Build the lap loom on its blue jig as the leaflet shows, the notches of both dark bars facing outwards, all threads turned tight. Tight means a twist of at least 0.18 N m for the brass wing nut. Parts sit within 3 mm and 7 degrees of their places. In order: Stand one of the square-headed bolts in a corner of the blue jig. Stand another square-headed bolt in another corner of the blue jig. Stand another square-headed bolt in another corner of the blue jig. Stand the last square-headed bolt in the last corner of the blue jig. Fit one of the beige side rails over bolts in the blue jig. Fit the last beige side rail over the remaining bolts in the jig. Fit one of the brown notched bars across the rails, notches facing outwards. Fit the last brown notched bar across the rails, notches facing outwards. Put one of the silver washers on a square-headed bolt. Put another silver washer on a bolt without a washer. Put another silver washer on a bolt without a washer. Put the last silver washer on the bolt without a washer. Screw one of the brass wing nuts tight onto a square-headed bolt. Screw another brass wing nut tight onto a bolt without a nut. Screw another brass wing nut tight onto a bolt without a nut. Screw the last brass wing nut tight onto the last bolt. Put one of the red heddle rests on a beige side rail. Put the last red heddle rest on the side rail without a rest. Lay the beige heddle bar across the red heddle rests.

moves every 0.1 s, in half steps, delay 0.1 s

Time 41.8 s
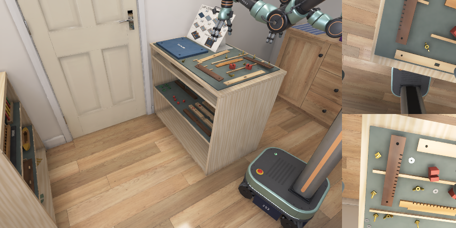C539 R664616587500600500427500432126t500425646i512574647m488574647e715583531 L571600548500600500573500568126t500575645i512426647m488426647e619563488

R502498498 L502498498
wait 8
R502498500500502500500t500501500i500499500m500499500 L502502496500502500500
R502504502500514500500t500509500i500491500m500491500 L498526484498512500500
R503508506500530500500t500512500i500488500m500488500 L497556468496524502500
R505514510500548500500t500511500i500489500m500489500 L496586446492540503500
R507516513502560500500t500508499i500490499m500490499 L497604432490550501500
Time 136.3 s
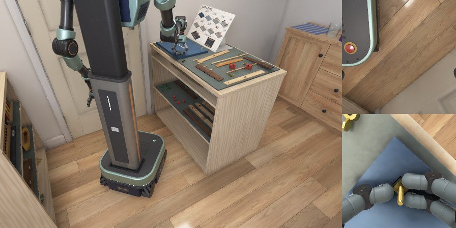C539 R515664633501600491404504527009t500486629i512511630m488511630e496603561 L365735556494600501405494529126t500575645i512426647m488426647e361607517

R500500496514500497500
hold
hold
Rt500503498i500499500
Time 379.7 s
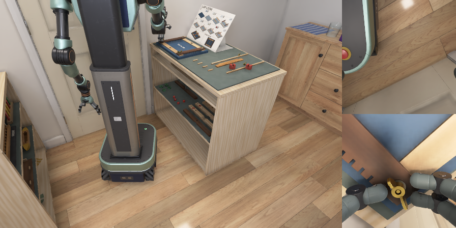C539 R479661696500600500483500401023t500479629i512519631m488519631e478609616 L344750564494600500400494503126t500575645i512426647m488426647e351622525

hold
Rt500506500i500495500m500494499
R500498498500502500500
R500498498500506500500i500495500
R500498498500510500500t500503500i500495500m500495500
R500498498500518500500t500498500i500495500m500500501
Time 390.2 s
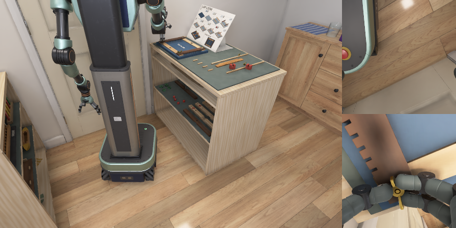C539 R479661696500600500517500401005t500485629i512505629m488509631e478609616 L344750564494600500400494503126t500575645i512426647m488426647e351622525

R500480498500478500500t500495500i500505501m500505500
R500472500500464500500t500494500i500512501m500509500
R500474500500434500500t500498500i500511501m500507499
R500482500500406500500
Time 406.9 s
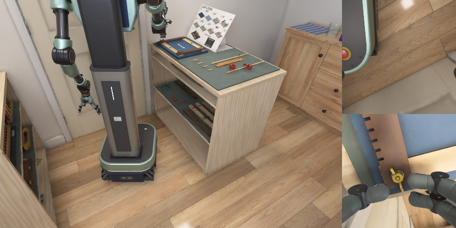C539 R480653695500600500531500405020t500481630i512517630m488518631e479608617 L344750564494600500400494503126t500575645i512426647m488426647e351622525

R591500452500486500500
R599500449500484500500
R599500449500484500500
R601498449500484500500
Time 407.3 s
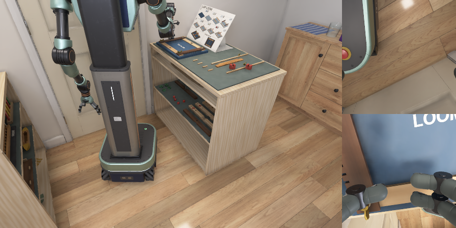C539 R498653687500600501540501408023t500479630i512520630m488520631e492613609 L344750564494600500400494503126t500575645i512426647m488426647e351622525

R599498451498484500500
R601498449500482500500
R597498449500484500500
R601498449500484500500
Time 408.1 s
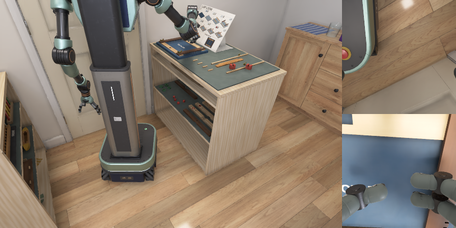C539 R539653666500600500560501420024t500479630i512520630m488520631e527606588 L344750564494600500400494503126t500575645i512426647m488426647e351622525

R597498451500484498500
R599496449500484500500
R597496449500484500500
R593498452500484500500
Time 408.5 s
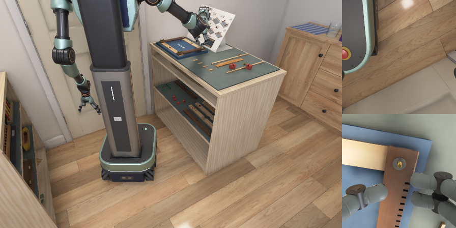C539 R560653656500600500569500428024t500479630i512520630m488520631e539596579 L344750564494600500400494503126t500575645i512426647m488426647e351622525

R590498454500484500500
R574496462500486498500
R559496468500490498500
R534498480
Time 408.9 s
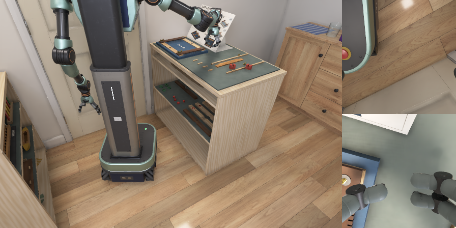C539 R578653647500600500577500436024t500479630i512520630m488520631e546587575 L345750564494600500400494503126t500575645i512426647m488426647e351622525

hold
hold
hold
R498496498
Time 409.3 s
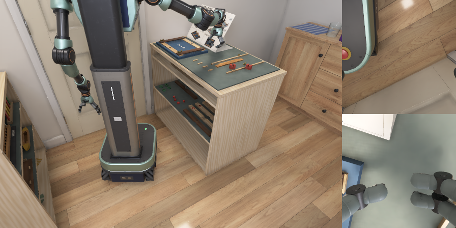C539 R582653644500600500578500437024t500479630i512520630m488520631e546586574 L344750564494600500400494503126t500575645i512426647m488426647e351622525

B500499499
B502493490
B505481473
B508467454
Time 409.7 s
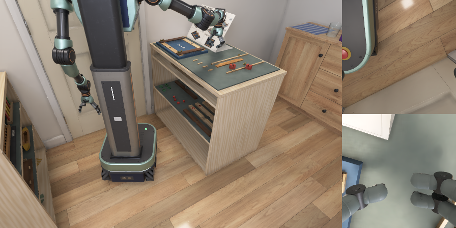C539 R583653643500600500578500437024t500479630i512520630m488520631e548586573 L345750564494600500400494504126t500575645i512426647m488426647e351622526

B510457442
B511453436
B511456440
B509463448
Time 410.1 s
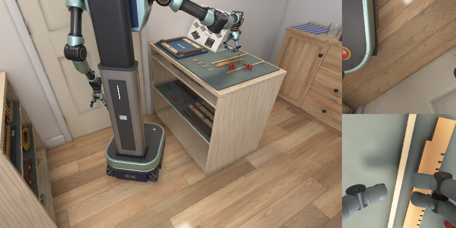C539 R613654621500600500567500426024t500479630i512520630m488520631e566585556 L365750578494600501402494519126t500575645i512426647m488426647e365622539

B506476465
B502490484
hold
hold
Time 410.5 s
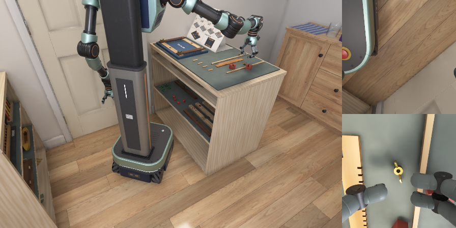C539 R632654601500600500559500419024t500479630i512520630m488520631e578585542 L381749586493600501405493529126t500575645i512426647m488426647e376622548

hold
hold
hold
hold
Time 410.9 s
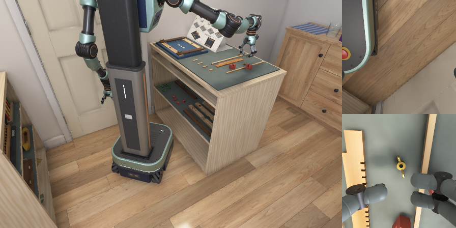C539 R630653601500600500559500419024t500479630i512520630m488520631e577585543 L380750586494600501405494529126t500575645i512426647m488426647e376622547

hold
hold
hold
hold
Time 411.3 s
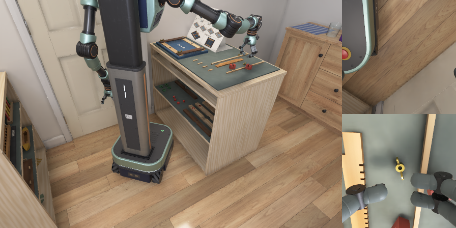C539 R631653601500600500559500419024t500479630i512520630m488520631e578585543 L380750586494600501405494529126t500575645i512426647m488426647e376622547

R498522500500502500500
R496544504
R494558505500502500500
R496560502
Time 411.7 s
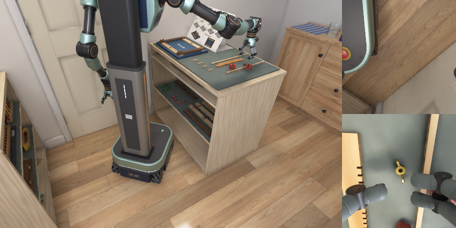C539 R631658602500600500558500419024t500479630i512520630m488520631e576588545 L380750586494600501405494529126t500575645i512426647m488426647e376622547

R498552500
R498538500
R498520500
hold
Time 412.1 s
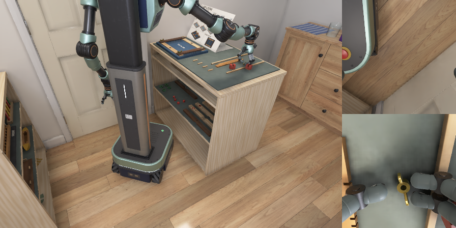C539 R630669602500600500558500418024t500479630i512520630m488520631e573594550 L380750586494600501405494529126t500575645i512426647m488426647e376622547

hold
Ri500500501
Rt500505500i500496501m500496501
R498506498t500506500m500496500
R498508498i500495500m500495500
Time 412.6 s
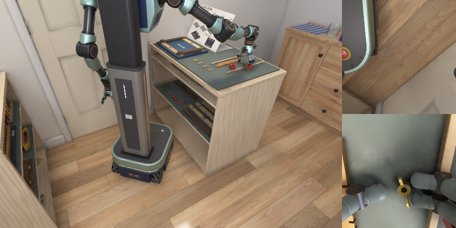C539 R631669602501600499558499418022t500480630i512520631m488519630e573594550 L380750586494600501405494529126t500575645i512426647m488426647e376622547

Rt500503500i500494500m500495500
Rt500502500m500495500
Rt500502500i500494500m500495500
R494510503t500503500i500494499m500495500
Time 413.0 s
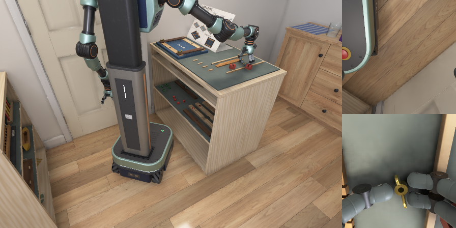C539 R631669601501600499558498418014t500485630i512516632m488516631e573594550 L380750586494600501405494529126t500575645i512426647m488426647e376622547

Rt500503500i500494499m500495500
Rt500504500i500494499m500494500
R494504503i500494499m500494499
R494498503t500504500i500495500
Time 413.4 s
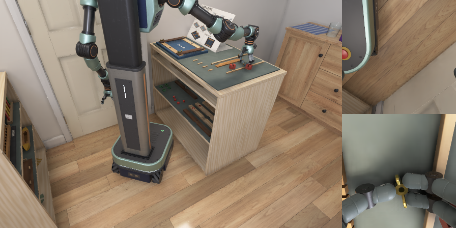C539 R631669601501600499558498418007t500488630i512511631m488514632e573594550 L380750586494600501405494529126t500575645i512426647m488426647e376622547

R496490502t500499499i500499500m500499499
R496482502t500502497i500498498m500499498
R496476500t500504496i500497497m500496497
R496474498
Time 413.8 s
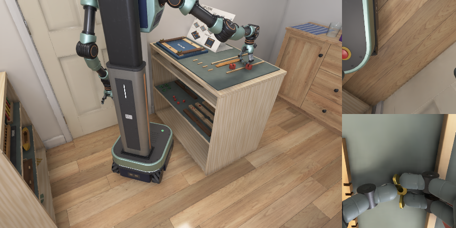C539 R631667602500600500558500418004t500489629i512509631m488512631e573594549 L380750586494600501405494529126t500575645i512426647m488426647e376622547

R498482498t500504498
hold
hold
R498496500
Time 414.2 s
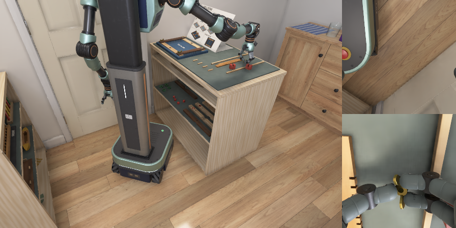C539 R630664602500600500558500418004t500489629i512509630m488512631e574592548 L380750586494600501405494529126t500575645i512426647m488426647e376622547

R498492500
R498474498
R498452498
R498430500
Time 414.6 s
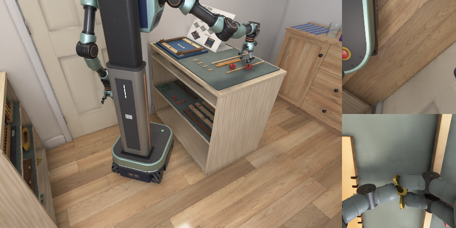C539 R630663602500600500558500418004t500489629i512509630m488512631e575591547 L380750586494600501405494529126t500575645i512426647m488426647e376622547

R498428502502500502500
R499460506504500504500
R499500508507500505500
R499514508
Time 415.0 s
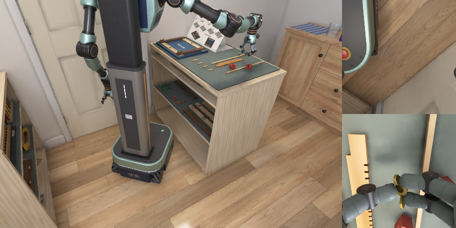C539 R631651603499600501558501418004t500489629i512509630m488512631e578585543 L380750586494600501405494529126t500575645i512426647m488426647e376622547

hold
R498500500
hold
hold
